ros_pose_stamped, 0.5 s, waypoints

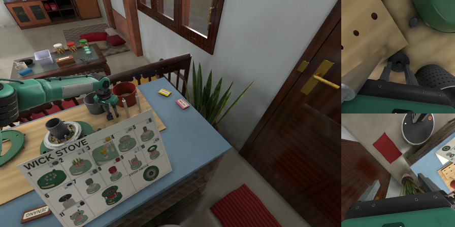R 390 -427 543, 0 0 -100, 0 100 0, 110. L 730 329 45, 1 0 -100, 25 97 0, 36. Base. Head 0 47. Camera 135 -1 679, 68 0 -73, 0 -100 0
right_pose: {position: {x: 0.3898, y: -0.4267, z: 0.5429}, orientation: {x: 0.000, y: -1.000, z: -0.001, w: 0.001}}
right_gripper: {position: 0.1100}
left_pose: {position: {x: 0.7301, y: 0.3292, z: 0.0448}, orientation: {x: 0.128, y: 0.992, z: 0.001, w: 0.005}}
left_gripper: {position: 0.0364}
base: {forward: 0.0000, left: 0.0000, turn_left: 0.000}
head: {pan: 0.000, tilt: 0.819}

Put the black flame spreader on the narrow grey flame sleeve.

right_pose: {position: {x: 0.3898, y: -0.4269, z: 0.5429}, orientation: {x: 0.000, y: -1.000, z: 0.000, w: 0.001}}
left_pose: {position: {x: 0.7302, y: 0.3298, z: 0.0323}, orientation: {x: 0.128, y: 0.992, z: 0.002, w: 0.006}}
head: {pan: -0.002, tilt: 0.818}
